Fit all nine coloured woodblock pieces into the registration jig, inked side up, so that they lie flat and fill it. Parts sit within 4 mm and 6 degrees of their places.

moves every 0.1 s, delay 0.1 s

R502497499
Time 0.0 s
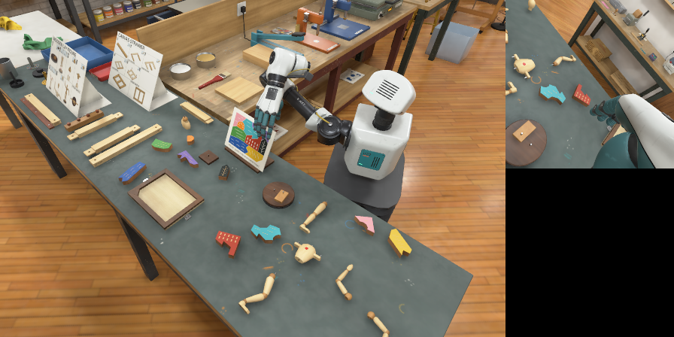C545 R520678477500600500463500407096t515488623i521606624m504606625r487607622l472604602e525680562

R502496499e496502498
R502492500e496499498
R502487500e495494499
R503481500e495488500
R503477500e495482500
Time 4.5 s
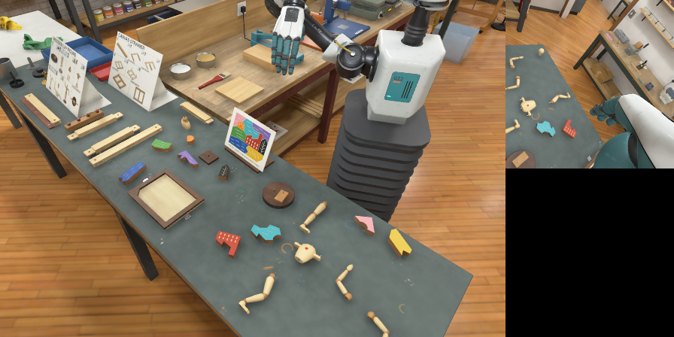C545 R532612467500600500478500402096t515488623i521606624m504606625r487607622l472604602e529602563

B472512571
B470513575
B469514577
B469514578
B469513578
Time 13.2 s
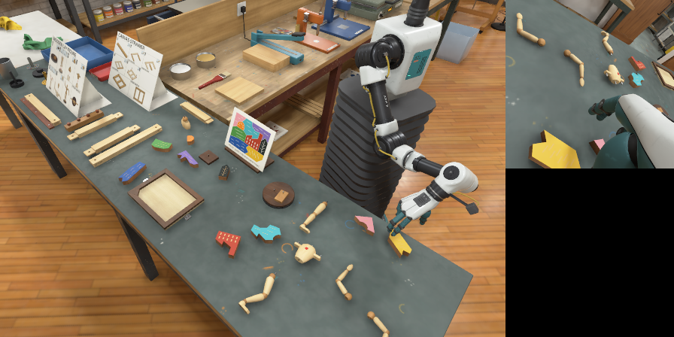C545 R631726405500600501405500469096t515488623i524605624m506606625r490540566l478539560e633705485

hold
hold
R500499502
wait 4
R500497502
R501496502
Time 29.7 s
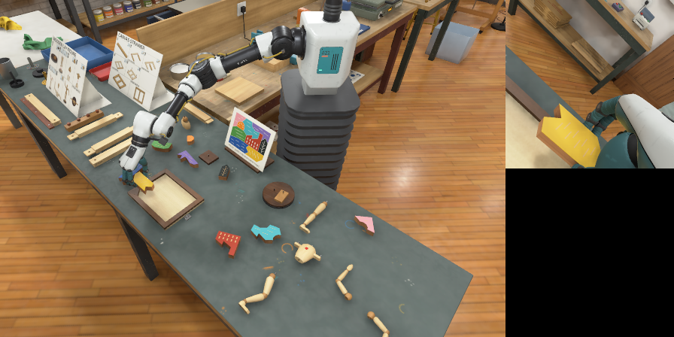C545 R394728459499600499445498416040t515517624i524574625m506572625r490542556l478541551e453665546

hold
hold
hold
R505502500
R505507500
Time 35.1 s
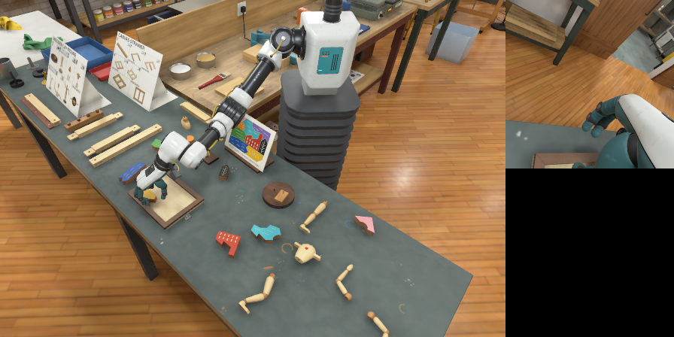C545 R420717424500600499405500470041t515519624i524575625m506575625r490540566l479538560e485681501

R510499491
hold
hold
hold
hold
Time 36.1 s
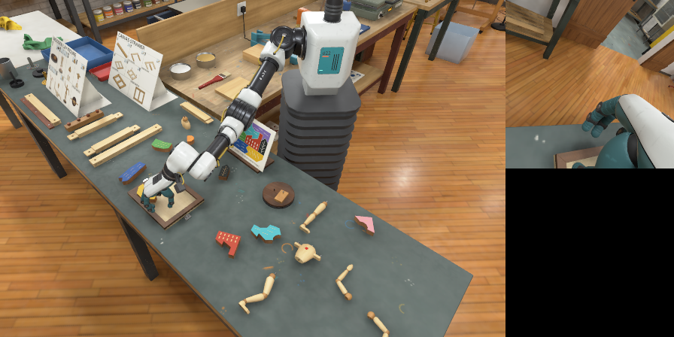C545 R426717418500600500402500480041t515519624i524575625m506575625r490540566l479539560e493676492

B509521491
B511525489
B512529487
B514533485
B515536483
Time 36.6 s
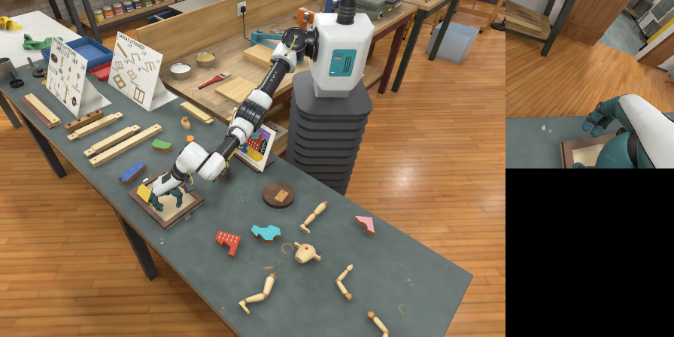C545 R434717419500600500401500483041t515519624i524575625m506575625r490540566l479539560e503676490

B517540481
B519543480
B520547479
B521550477
B523552476
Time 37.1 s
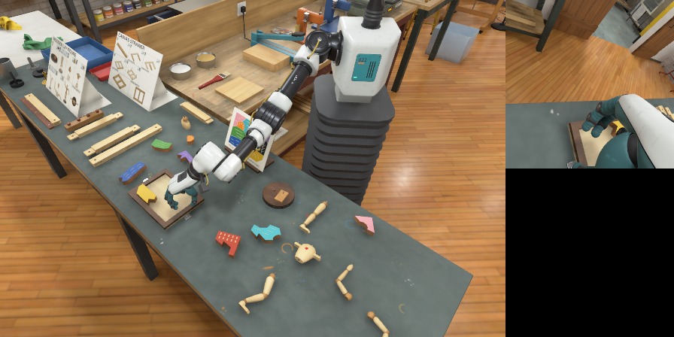C545 R446717420500600500400500491041t515519624i524575625m506575625r490540566l479539560e521676487

B524555475
B525558473
B526560472
B527563471
B527563471
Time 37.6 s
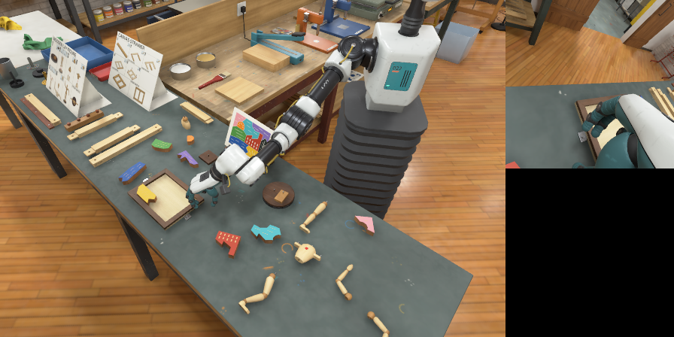C545 R464717421500600500400500500041t515519624i524575625m506575625r490540566l479539560e545676479

B529566470
B530567469
R502498500 B530568469
B530567469
B530568468
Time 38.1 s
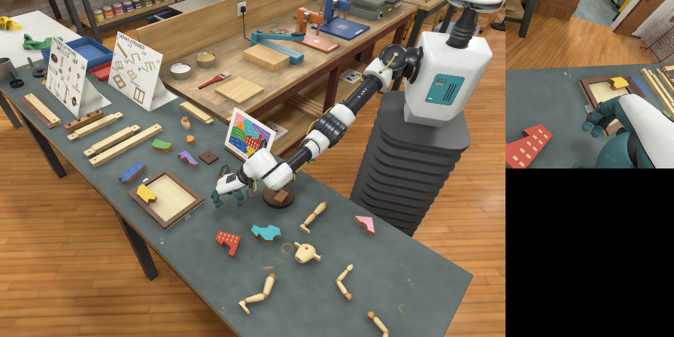C545 R485717419500600500401500512041t515519624i524575625m506575625r490540566l479539560e572676468

B530569468
B530568469
B531568468
B530569468
B529567469
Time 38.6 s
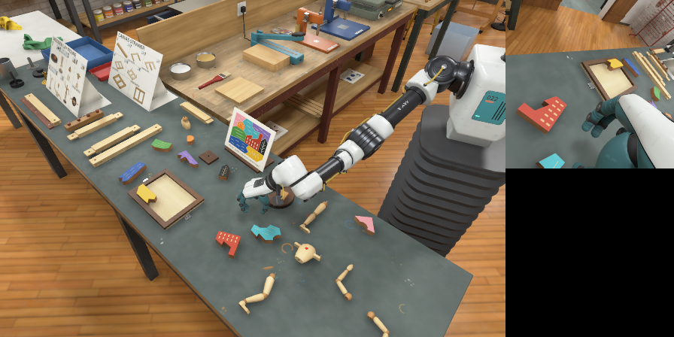C545 R506717415500600500403500524041t515519624i524575625m506575625r490540566l479539560e598676453

B529565470
B529565470
B527563471
B526561472
B525558473
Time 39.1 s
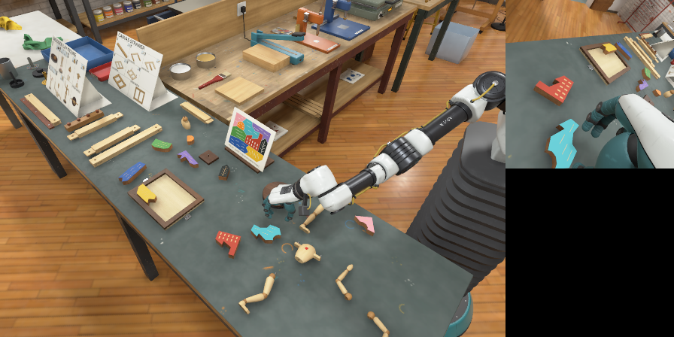C545 R526717408500600500406500535041t515519624i524575625m506575625r490540566l479539560e622676435

B525557474
B524555475
B522551476
B521548478
B520546479
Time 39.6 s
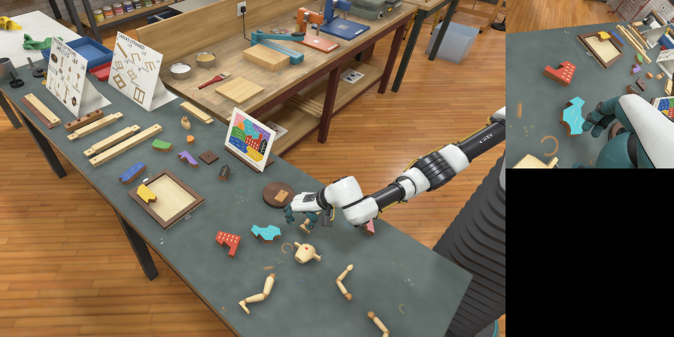C545 R542717400500600500410500544041t515519624i524575625m506575625r490540566l479539560e640676419

B518542481
B516539482
B515535484
B513531486
B512528487
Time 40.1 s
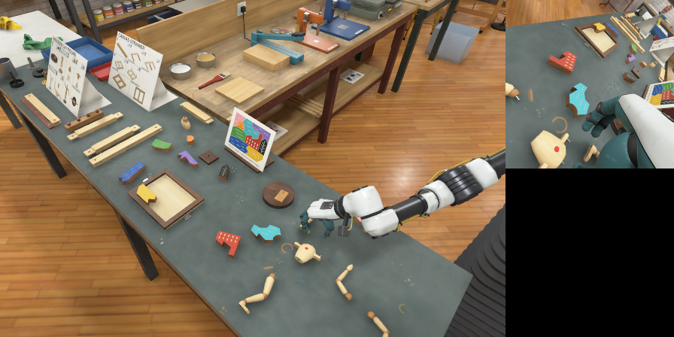C545 R553717394500600500413500550041t515519624i524575625m506575625r490540566l479539560e652676405

B510523489
B508519491
B506515493
B504511495
B502506497
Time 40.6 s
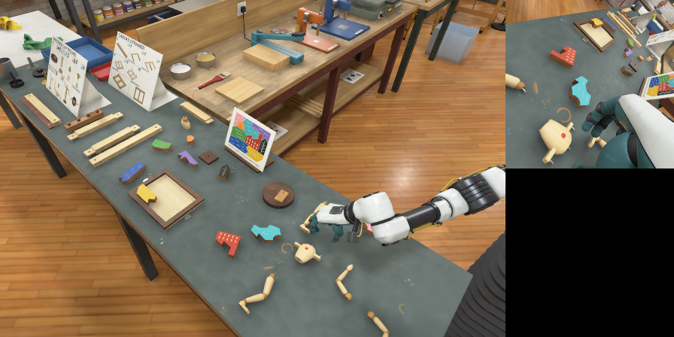C545 R559717390500600500415500553041t515519624i524575625m506575625r490540566l479539560e658676398

B501503499
B504503496
B508506489
B514511480
B520516473
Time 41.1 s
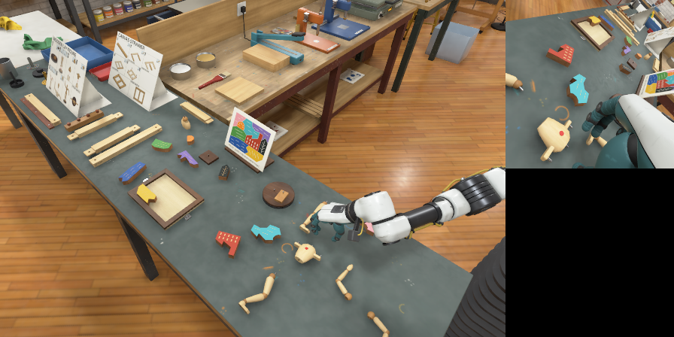C545 R560717392500600500417500555041t515519624i524575625m506575625r490540566l479539560e659676396

B526520466
B530524460
B534527453
B539530448
B542532444
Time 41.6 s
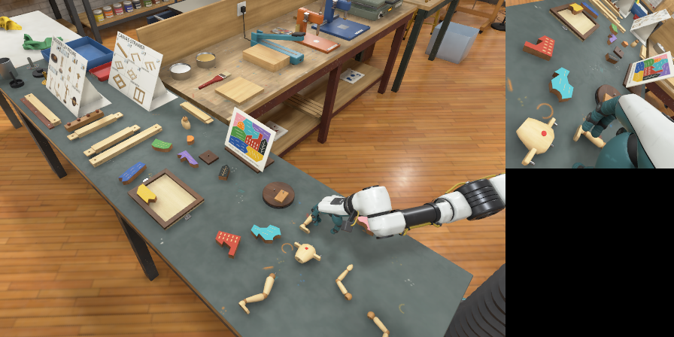C545 R561717400500600500425500566041t515519624i524575625m506575625r490540566l479539560e660676392

B545534440
B548535436
B549536435
B550537434
B550537434
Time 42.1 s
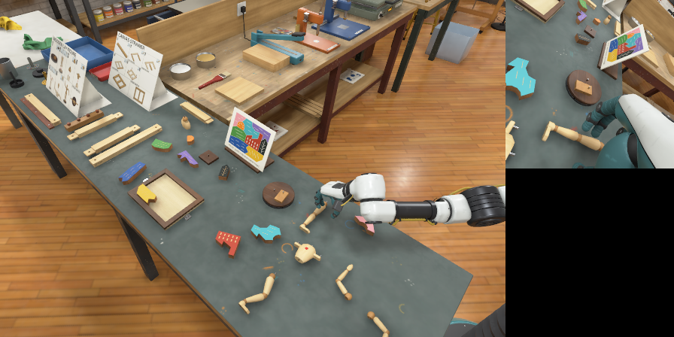C545 R565717417500600500442500581041t515519624i524575625m506575625r490540566l479539560e659676386

B550537434
B547535438
B545533440
B542531444
B538529448
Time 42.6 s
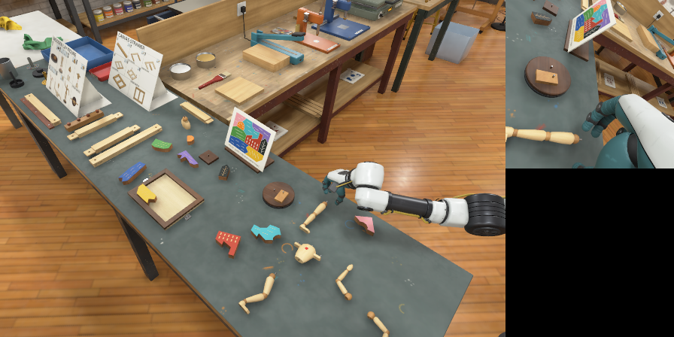C545 R572717431501600500463500593041t515519624i524575625m506575625r490540566l479539560e657676379

B535527453
B530524459
B525520466
B520516473
B514511480
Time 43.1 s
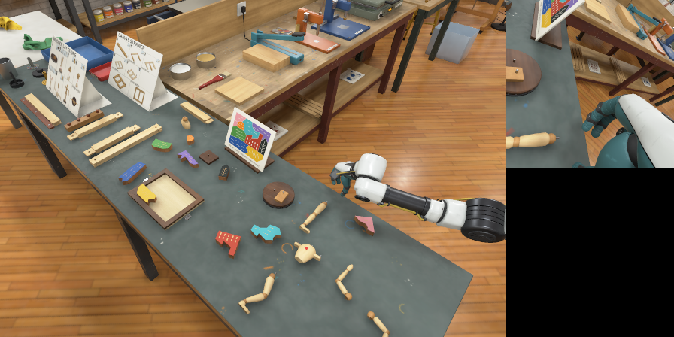C545 R580717441500600500479500598041t515519624i524575625m506575625r490540566l479539560e655676375

B508507488
hold
hold
hold
hold
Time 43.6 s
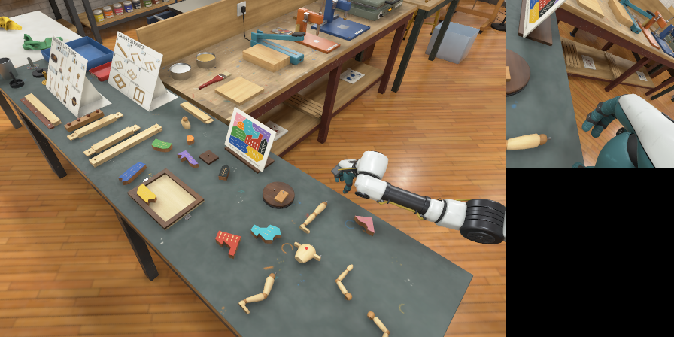C545 R583717443500600500483500599041t515519624i524575625m506575625r490540566l479539560e655676374

hold
R507498493500503500500
R517499488500508500500
R532505480500515500500
R544513473500521500500
